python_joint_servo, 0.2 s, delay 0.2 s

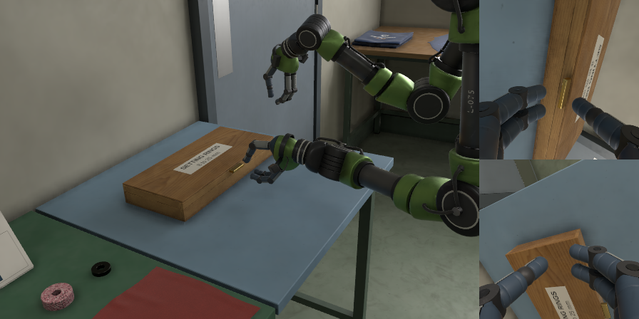R joints -14 16 110 -21 -74 -154, 635 -134 183, 27 0 -96, -93 25 -26, 23, tips 0 -21 145, 12 19 146, -12 20 146. L joints -24 -15 102 -113 -30 -64, 566 118 76, 85 1 -52, 52 9 85, 27, tips 0 23 145, 12 -22 146, -12 -21 147. Torso joints 638. Base. Camera -41 1047 625, 52 -74 -43, -83 -55 -6
right.servo_j([-0.242, 0.278, 1.920, -0.374, -1.296, -2.691])
right.gripper.move(0.023)
right.move_thumb(0.000, -0.021, 0.145)
right.move_index(0.012, 0.019, 0.146)
right.move_middle(-0.012, 0.020, 0.146)
left.servo_j([-0.412, -0.259, 1.780, -1.973, -0.518, -1.125])
left.gripper.move(0.027)
left.move_thumb(0.000, 0.023, 0.145)
left.move_index(0.012, -0.022, 0.146)
left.move_middle(-0.012, -0.021, 0.147)
torso.move(0.638)
base.move(0.000, 0.000, 0.000)

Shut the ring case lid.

right.servo_j([-0.242, 0.279, 1.918, -0.374, -1.295, -2.691])
right.gripper.move(0.024)
right.move_thumb(0.000, -0.020, 0.145)
right.move_index(0.012, 0.020, 0.146)
left.servo_j([-0.368, -0.414, 2.181, -1.147, -0.555, -1.900])
left.move_middle(-0.012, -0.021, 0.146)
